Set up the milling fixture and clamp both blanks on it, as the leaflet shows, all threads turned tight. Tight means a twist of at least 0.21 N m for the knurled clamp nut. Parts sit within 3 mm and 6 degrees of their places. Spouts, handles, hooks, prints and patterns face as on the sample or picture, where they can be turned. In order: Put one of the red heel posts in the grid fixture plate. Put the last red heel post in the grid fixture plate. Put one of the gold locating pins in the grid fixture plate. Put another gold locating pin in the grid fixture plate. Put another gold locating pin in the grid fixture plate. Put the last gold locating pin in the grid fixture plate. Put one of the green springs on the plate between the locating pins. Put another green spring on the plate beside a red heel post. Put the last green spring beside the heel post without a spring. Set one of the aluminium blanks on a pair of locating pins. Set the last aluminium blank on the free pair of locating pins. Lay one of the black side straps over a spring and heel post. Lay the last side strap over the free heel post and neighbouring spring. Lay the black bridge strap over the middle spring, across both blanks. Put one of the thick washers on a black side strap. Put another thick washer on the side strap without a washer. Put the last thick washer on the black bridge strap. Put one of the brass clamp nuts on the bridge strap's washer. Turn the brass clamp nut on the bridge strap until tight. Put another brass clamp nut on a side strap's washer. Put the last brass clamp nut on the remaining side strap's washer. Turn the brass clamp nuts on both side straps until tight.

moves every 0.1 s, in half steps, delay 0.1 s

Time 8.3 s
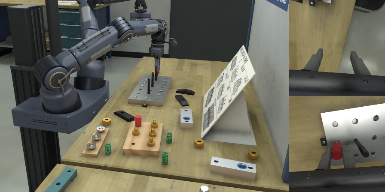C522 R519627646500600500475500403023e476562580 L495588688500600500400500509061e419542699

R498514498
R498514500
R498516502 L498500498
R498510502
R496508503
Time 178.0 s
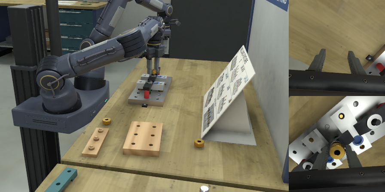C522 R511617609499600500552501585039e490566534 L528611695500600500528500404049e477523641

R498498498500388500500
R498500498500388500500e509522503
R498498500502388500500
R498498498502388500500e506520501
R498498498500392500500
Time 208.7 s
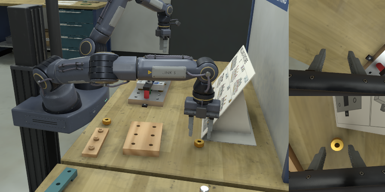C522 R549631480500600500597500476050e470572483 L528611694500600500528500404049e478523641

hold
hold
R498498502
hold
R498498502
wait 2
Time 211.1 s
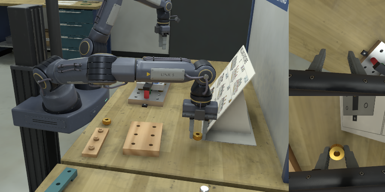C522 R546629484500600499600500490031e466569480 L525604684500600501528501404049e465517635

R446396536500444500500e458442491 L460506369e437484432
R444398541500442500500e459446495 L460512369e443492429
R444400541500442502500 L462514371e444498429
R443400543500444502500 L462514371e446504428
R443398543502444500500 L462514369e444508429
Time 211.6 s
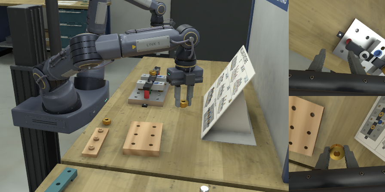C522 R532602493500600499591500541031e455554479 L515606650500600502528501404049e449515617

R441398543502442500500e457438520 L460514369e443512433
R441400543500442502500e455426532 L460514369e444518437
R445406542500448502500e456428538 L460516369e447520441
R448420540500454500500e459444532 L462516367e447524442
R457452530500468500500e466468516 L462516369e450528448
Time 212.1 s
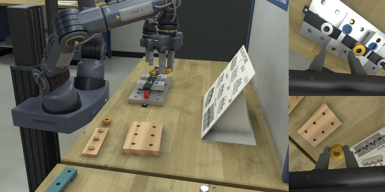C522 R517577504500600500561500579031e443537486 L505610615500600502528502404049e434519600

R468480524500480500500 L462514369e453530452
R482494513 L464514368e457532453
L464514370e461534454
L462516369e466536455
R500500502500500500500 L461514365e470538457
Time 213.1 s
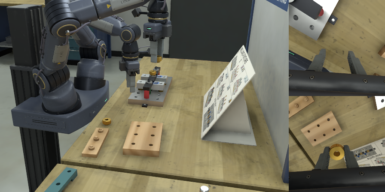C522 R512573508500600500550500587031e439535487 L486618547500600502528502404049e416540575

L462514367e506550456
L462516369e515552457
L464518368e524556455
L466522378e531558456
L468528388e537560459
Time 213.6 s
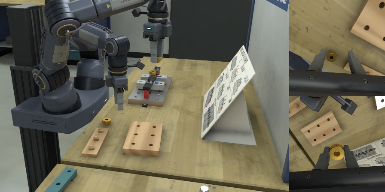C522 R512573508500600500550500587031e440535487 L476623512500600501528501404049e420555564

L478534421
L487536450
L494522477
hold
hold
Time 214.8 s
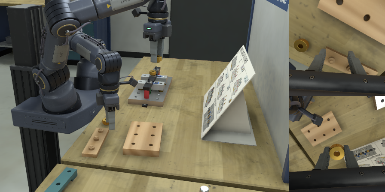C522 R512573508500600500550500587031e440535487 L472631497500600500528500404049e425562559

hold
hold
B496507500
B489520500
B481534500
B476542500
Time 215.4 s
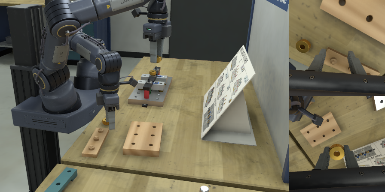C522 R511574513500600501550500586031e437535495 L471631502500600501528501404049e422562567

B477540500
B483531500
B491516500
hold
hold
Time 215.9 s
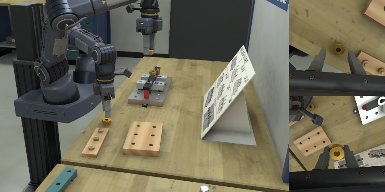C522 R506573531500600500550500587031e433535510 L466630521500600500528500404049e419563582

hold
hold
hold
hold
hold
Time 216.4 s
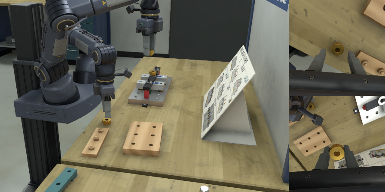C522 R506573530500600500550500587031e433535509 L466631520500600500528500404049e418562582

L498520500
L498538498
L498544500
L500532502498500498470
L498520502
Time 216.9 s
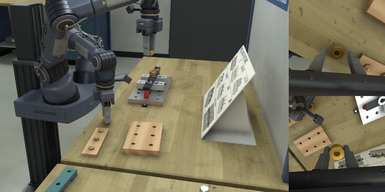C522 R506573530500600500550500587031e433535509 L466638519500600500528500404049e418566580

L498508502
hold
hold
L498498502
hold
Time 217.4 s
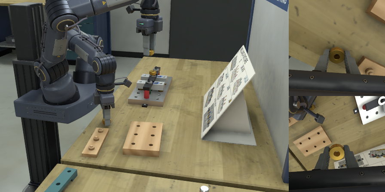C522 R506573530500600500550500587031e433535509 L466640519500600500528499404032e418566580

hold
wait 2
Le519480505
Le532468508
Le536466510
L498500502500500500500e538470509
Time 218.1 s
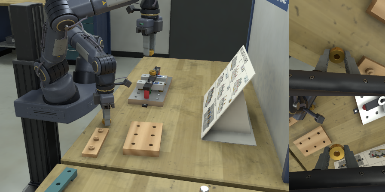C522 R506573530500600500550500587031e433535509 L466640519500600500528500404032e422561582

Le539472511
Le541476511
R498504513 L499490508500498500500e535472514
R499518537 L502470522500492500500e518462521
R500534565 L507450550500480500500
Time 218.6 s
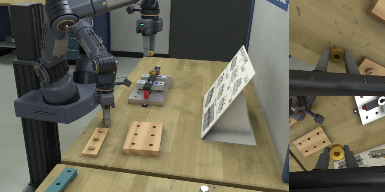C522 R506575533500600500550500586031e434535509 L466637521500600500530500405032e431552586

R500550591 L513446585500466500500
R501560608 L518452613500456500500
R501568620 L523458628500448500500
R501568620 L522464632500446500500
R501568618e564522527 L522470632502448500500e473446564
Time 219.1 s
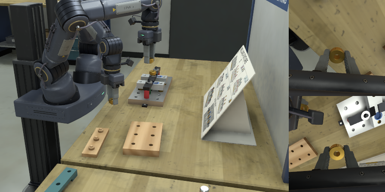C522 R506592560500600499550500587031e444537514 L471626549500600499565499424032e425532603

R500570612e566526531 L522470632502448500500
R498574604e566528537 L524468634502446500500
R499568586 L524468636502446500500
R500558555 L522470632502448500500
R499542531 L522470632500448500500
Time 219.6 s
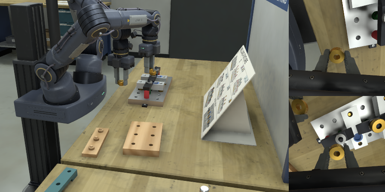C522 R507610584500600500550500587031e459543523 L477619583500600500592500462032e420521621

L523470630500448500500
R499504504 L524468632502446500500e486478555
R498498500 L524468634502446500500
L524468632502448498500
L524470634502446500500
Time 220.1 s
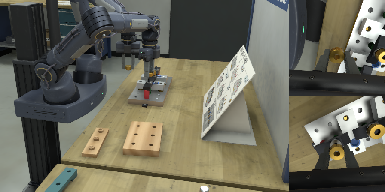C522 R507613585500600500550500587031e460544523 L483611617500600499600500508032e417515637

L521474630502448500500
L522480624502450500500
L519492608502458500500
L514510577504472499500
L509516547504484497500
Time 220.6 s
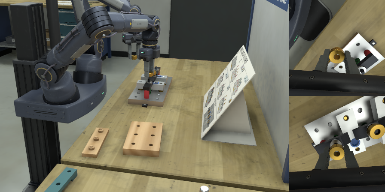C522 R507612585500600500550500587031e460544523 L488609645499600500589501545032e419513642

L504510522
hold
L500498500500500500500
hold
hold
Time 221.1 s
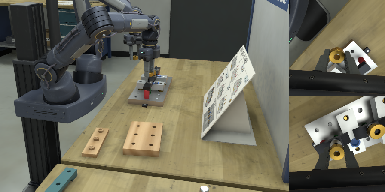C522 R507612585500600500550500587031e460544523 L489611648500600500588500548032e421513641

hold
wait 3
L518496489500496500500
L542492476500490500500
L569488463500484500500
L583488455500482500500
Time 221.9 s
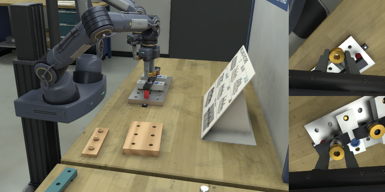C522 R507612585500600500550500587031e460544523 L497609643500600501585500553032e428514637

L589492451500482498500
L583500455498482498500
L561514467498486498500
L539522479
L517516491500498498500
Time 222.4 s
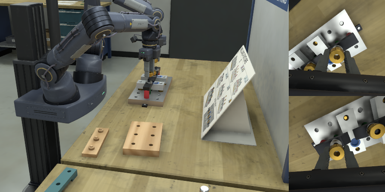C522 R507612585500600500550500587031e460544523 L516611633500600500577500564032e445519626

hold
L498498500
hold
R498500500 L498500500
R498508500 L496506501
R496514501 L496514501
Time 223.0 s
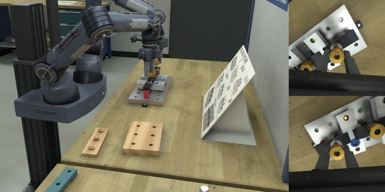C522 R507613585500600500550500587031e460544523 L517613633500600500577500564032e446520625

R496516501 L498516500
R498514500 L498514500
R500512500 L498512500
R498508502 L498508502
L498504500
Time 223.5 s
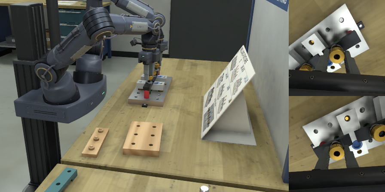C522 R507617585500600500550500586031e461545523 L517616633500600500577500564032e448521624

R498502502
hold
hold
R498502502500544500500 L496504501500544500500
R498502502500586500500e492484512 L496504501500586500500
R498502502500606500500 L496504501500606500500
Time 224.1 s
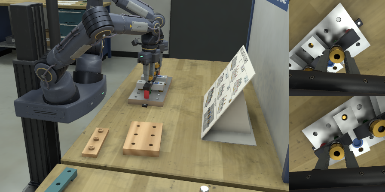C522 R507617585500600500573500569031e460543524 L517616633500600500592499540032e448519629

R498502502500610500500 L496504501500612502500
R496502503500612500500 L498502502500612502500
R496502503500612500500 L498502502500610502500
R496502501500610500500e489480516 L498502502498610500500
R496502501500608500500 L498502502498610502500
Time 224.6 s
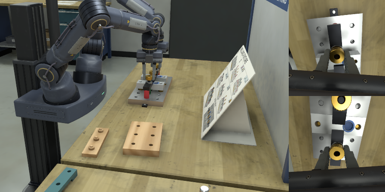C522 R507617585500600500597500478031e456537529 L516617633501600500584500446030e451515644

R496502501500610500500 L498502502500610502500
R494502501500610500500 L498502502500608500500
R494502503500612500500 L498502500500610500500
R494502503500610500500 L498502500500612500500
R494502503500610500500e491486518 L498502500500612500500
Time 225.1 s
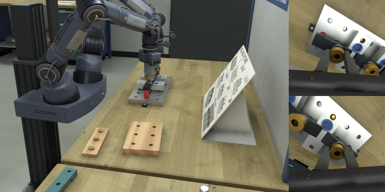C522 R507617585500600500536500407031e453531535 L516617633500600500502500400030e454515655

R494502503500610500500 L498502500500610502500
R494502503502608500500 L498502500500608502500
R494502503502608500500 L498502500500610500500
R495502505500610500500 L498502500500610500500e510504512
R495502505500610500500 L498502500500610500500
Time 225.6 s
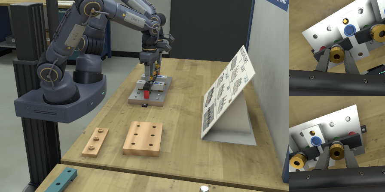C522 R507617584500600500443500418031e450527541 L516617633500600500418500443030e457516661

R495502505502610500500 L498502498500612500500
R495502505502608500500 L498502498500608500500
R495502505502610500500 L498502498500610500500
R495502507502610500500e494494521 L498502498500610500500
R495502507502610500500 L498502498500610500500
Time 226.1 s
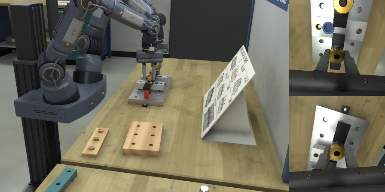C522 R507617584500600499400500502031e447524547 L517617633500600500407500536030e458517666

R497502507502610500500 L498502498500610500500
R497502507502606500500 L498502498500608500500
R497504507502598500510 L496504499500600500510
R497504507502564500508e493492528 L496504499500564500508
R497502507502530500500 L496504499500530502500
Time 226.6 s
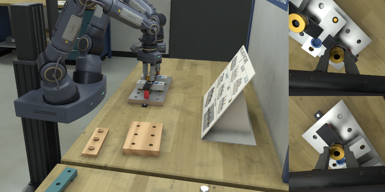C522 R506617584500600500436500577030e444522554 L517617633501600500465500594030e460518670

hold
R498502502
L498500500
hold
hold
hold
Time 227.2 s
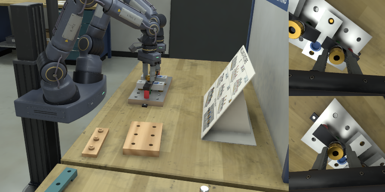C522 R506618585500600500438500579038e444521555 L516617633500600500469500595038e461518670

hold
hold
R497500496
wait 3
R498498500500454500500 L498498500500454498500
R498498500500408498500 L498498500500408498500e493494481
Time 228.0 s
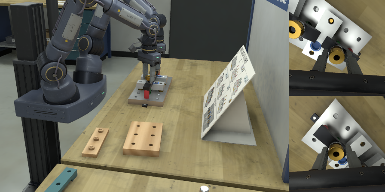C522 R506618585500600500437500577038e445522554 L516617633500600500467500594038e460518670

R498498500500386498500 L498498498500386500500
R498498498500388500500 L498498498500388500500
R500500500500386500500 L498498500502386500500
R498500500500386500500 L498498500502386500500
R498498500500382500500 L498498500500384500500
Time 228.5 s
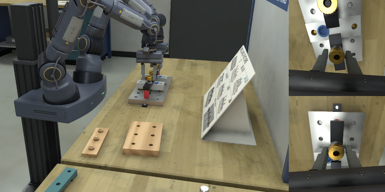C522 R507618585500600500401500488038e447524547 L516617633500600500403500522038e458517665

R498498498500386500500 L498498498500386500500
R498498500500388500500 L498498498500386500500
R498498498500384500500 L498498500500384500500e491496471
R498498500500386500500 L498498500500386498500
R498500500500384500500e515520471 L498498500500384498500
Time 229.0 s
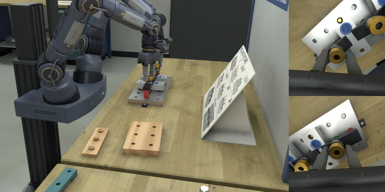C522 R506617585500600500461500408038e450527541 L516617633500600500432500427038e456515659

R498500500500388500500 L498498500500388500500
R498498498500386500500 L498498500500386500500
R498498498500384500500 L498498500500384500500
R498498500500384500500 L498500500500384500500
R498498500500386500500e515522473 L498498500500386500500e490500455
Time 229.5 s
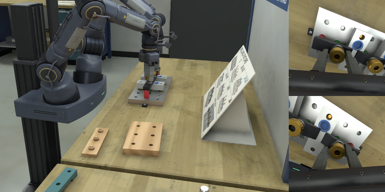C522 R506617585500600500559500419038e453532535 L516617633500600500528500404038e453515652

R498498500500386500500 L498498500500386500500
R498500500500386500500 L498498498500386500500
R498498500500386500500 L498500500500388500500
R498498500500386500500 L498498500502386500500
R498498500500388500500e516530475 L498498500502386500500
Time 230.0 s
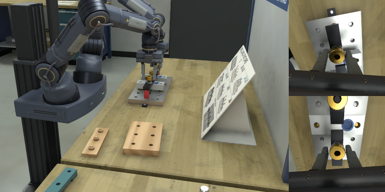C522 R506617585499600500600501509038e457537529 L516617633500600500597500474038e450516639

R498498500502384500500 L498498500500384498500
R500500500502386500500 L500498500500388498500
R498498500500386498500 L498498500500388500500
R498498500500386498500 L498498500500386500500
R498498500500388500500e517532483 L498498500500388500500
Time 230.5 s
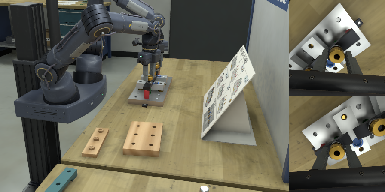C522 R507617585500600500543500590038e460544523 L517617633500600500571500570038e448521623

R498500500500398500481 L498500500500398500481
R498500502500432500500 L498500500500434500500
R498498502500470500500 L498498500500472500500
R498498502 L498498502500492498500
hold
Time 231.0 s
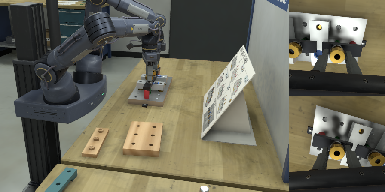C522 R507617585500600500483500598033e462549521 L516617633500600500518500598033e447526615

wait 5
R498498502
hold
hold
R498498502500546500500 L498498500500546500500
R498498502500592500500e492480512 L498500500500592500500
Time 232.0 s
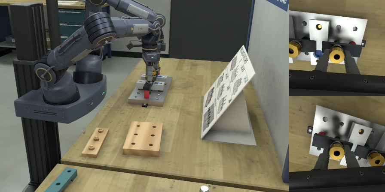C522 R507617585500600500494500600033e462548522 L516617633500600500528500596032e447524617

R498498502500614500500 L498500500500614500500
R498498502500614500500 L498500500500616502500
R498498502500614500500 L498500500500614502500
R498498502500614500500e487476519 L498500500500614500500
R498498502500616500500 L498500500498616500500
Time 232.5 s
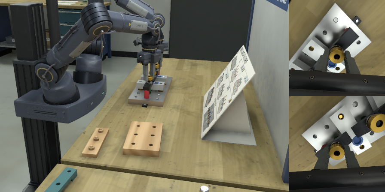C522 R507617585500600500583500556033e458540526 L516617633500600501597500525032e449518633

R498498500500614500500 L498500500498614500500e514488552
R498498500500616500500 L498500500498616500500
R498498500500614500500 L498500500500614502500
R498498500500614500500 L498500500500614500500
R496498501500616500500e489484520 L498500500500614500500
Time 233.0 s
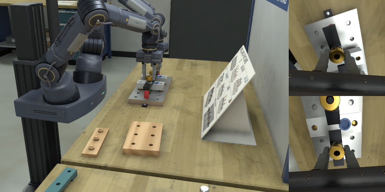C522 R507617585500600500591500458033e454533532 L517617633501600500571500429032e452515647

R496498501500614500500 L498500500500614502500
R496498501500616500500 L498500500500616502500
R496498501500614502500 L498500500500614502500
R496498501500614502500 L498500500500614500500
R496498503500616500500 L498500500500616500500
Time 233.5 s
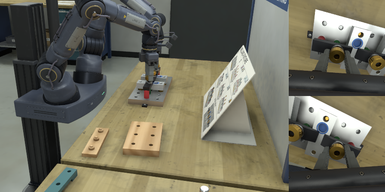C522 R507617585500600500510500401033e451529538 L517617633500600500475500403032e455515658

R496498503500614500500 L498500500500614500500e509502517
R496498503500614500500 L498500500500614500500
R496498503500614500500 L498500500500614500500
R496498503500614500500e491490520 L498500500500614500500
R496498503502616500500 L498500500500616500500
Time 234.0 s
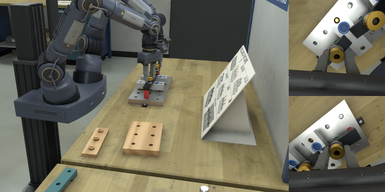C522 R507617584500600500420500441033e448525545 L516617633500600500404500472032e457516663

R497498505502614500500 L498500500500614502500
R497498505500614500500 L498500500500614500500
R497498505500616500500 L498500500500616500500
R497498505500614500500 L498500500500614500500
R497498505502612500500 L498500500500612500500
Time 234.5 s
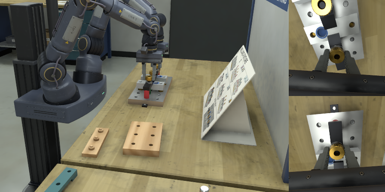C522 R507617584500600500408500539033e445522552 L516617633500600500427500568032e459517668

R499498504502600500510 L498500500500602500510
R499498504500568500506 L498500500500570500506
R499498504500530500500 L498500500500532500500
hold
hold
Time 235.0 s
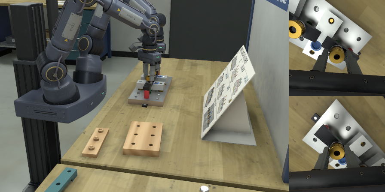C522 R507617585500600500439500579039e444521556 L516617633500600500470500595041e460518670

R498500500500500500500
R498500498
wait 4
R498498498
hold
hold
R498500498
